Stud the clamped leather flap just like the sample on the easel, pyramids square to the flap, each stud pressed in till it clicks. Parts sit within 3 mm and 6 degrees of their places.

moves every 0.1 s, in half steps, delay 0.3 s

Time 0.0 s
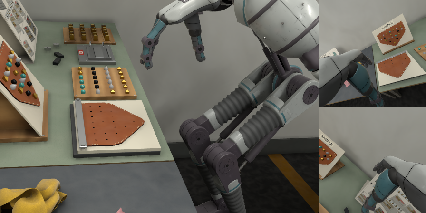C525 R400566629500600500409500459119t521486652i530630654m506630655e438562742 L513588508500600500591500541119t521513652i530370654m506370654e625601494

hold
R500494500e498508492 L500494500e508488500
R502480499e494518481 L500480500e515464500
R502462499e493518471 L502464499e523440499
R503448501501500502500e493510464 L503450501e525424499
R501442502e495500464 L503442501e523416499
R500444500e498490467 L500444500e519422500
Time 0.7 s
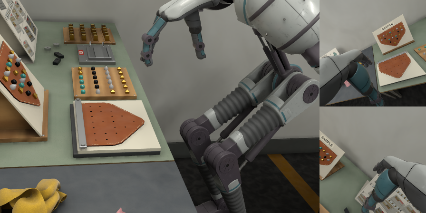C525 R400563629500600500409500459119t521486652i530630654m506630655e438564740 L513585507500600500591500541119t521513652i530370654m506370654e627598494

R499448498e499482471 L498448501501500502500e517430501
R499456498e501482477 L498456501e513440502
R499456498500500500500e501482477 L500456500e513440502
R498460501e501486477 L499458498e511442503
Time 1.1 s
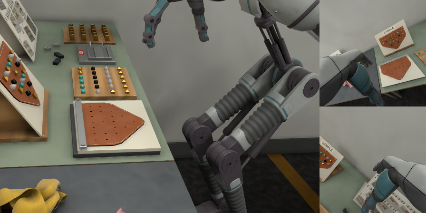C525 R400551629499600500409499459119t521486652i530630654m506630655e437564733 L513574508500600500591500541119t521513652i530370654m506370654e631581494

R500462500e502490472 L499460498e511442501
R500474500e502498472 L498470501500500500500e509454501
R497490499502500499500e503508476 L498486501e505474503
Re503512482
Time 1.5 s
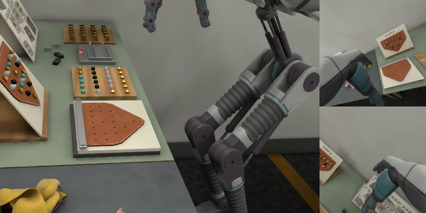C525 R400543629500600499409499459119t521486652i530630654m506630655e437561729 L513566508500600500591500541119t521513652i530370654m506370654e634569494

hold
hold
hold
L502498499
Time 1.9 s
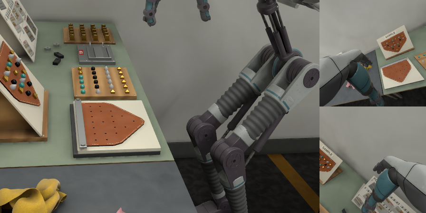C525 R400541629500600500409500459119t521486652i530630654m506630655e438562724 L513563508500600500591500541119t521513652i530370654m506370654e635562495

Lm500501500
Li498500500m500515501
Li495500500m500553484
Li493500499m502570455
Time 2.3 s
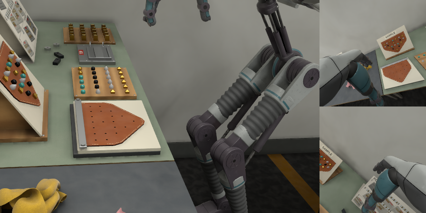C525 R400541629500600500409500459119t521486652i530630654m506630655e438562724 L513563507500600500591500541119t521514652i530370654m506370654e635563495

Li494500499m503556446
Lm502524459
Lm501506482
Lm500502492
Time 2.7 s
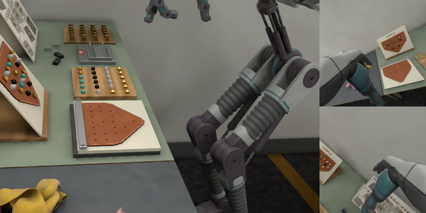C525 R400541629500600500409500459119t521486652i530630654m506630655e438562724 L513563507500600500591500541091t521514652i524371653m507433626e635563495

Lm500500494
hold
hold
hold
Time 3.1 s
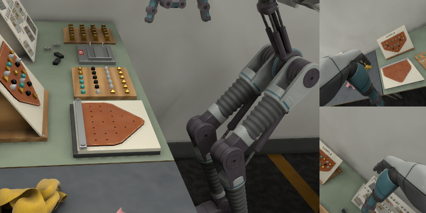C525 R400541629500600500409500459119t521486652i530630654m506630655e438562724 L513563507500600500591500541085t521514652i522371653m508446596e635563495

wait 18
Le489518499
Le477538499
Le464552499
Le460552500
Le465542500
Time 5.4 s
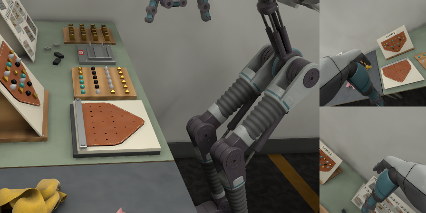C525 R400541629500600500409500459119t521486652i530630654m506630655e438562724 L513563507500600500591500541086t521514652i522371653m508445593e635564495

hold
L501500502499500498500
hold
L500500500
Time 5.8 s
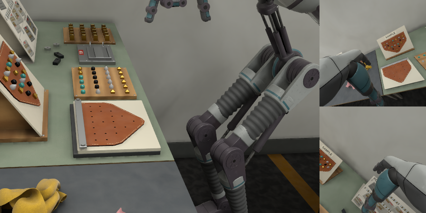C525 R399541629500600500409500459119t521486652i530630654m506630655e438562724 L512563507499600500591500541086t521514652i522371653m508445593e627575495

hold
hold
hold
hold
hold
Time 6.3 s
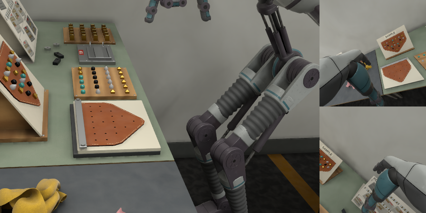C525 R400541629500600500409500459119t521486652i530630654m506630655e438562724 L513563508500600500591500541086t521514652i522371653m508445593e627575494

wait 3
L495502510500504500500t500498500i499509502
L488502523500508500500t500495501i499512502
L478504538500512500500t500492501i500514501e484494495
L471506549500516500500t500491501i500512500e470496492
L463510562500520500500t500490500i500511500e453504491
L460514567500524500500t500489500i500511498
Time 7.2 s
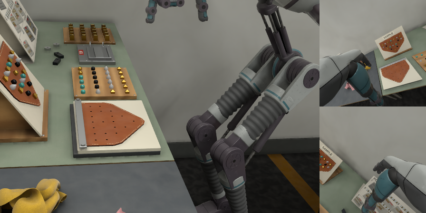C525 R400541629500600500409500459119t521486652i530630654m506630655e438562724 L511563510500600500592500538077t522510652i521380654m508445593e626574494

L459516569500524500500t500489500i501511493
L459522569502524499500t500489500i502510487
L459524569502524499500t500490497i503509484
L461528569502524499500t501489490i502509488
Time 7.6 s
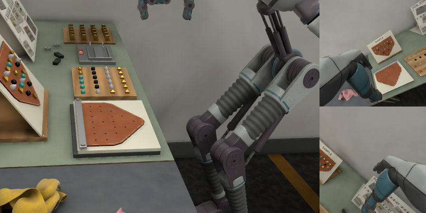C525 R400541629500600500409500459119t521486652i530630654m506630655e438562724 L505565521501600499596499527060t522499653i521393654m508445593e618574492

L462532566500524500500t502489483i502509493
L464534566500524500500t502491483i501510498
L463536564500524500500t501492489i501510500
L463538562501524497500t500491495i500505500
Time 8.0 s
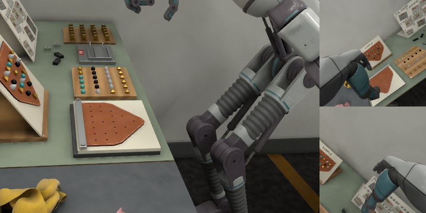C525 R400541629500600500409500459119t521486652i530630654m506630655e438562724 L497570534501600499599499510039t522485650i524408637m508445593e604580493

L464542559501524497500t500490499i501505500
L464544559500524500500
L466548559500524500500t500493500
L468550558500524500500t500499500
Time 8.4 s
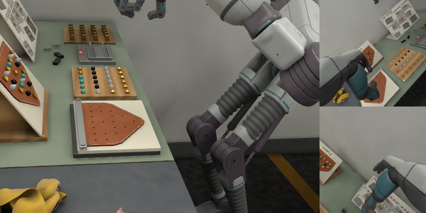C525 R400541629500600500409500459119t521486652i530630654m506630655e438562724 L488578549503600499600497491020t524472633i526419635m508445593e592588495

L468554554502522499500t501498498i501506498m500500498
L470556553502522499500t500502500i500501500m501500500
L470558551500524500500t500498500m500500501
L471560549500524500500t500498500i499500500m500500501
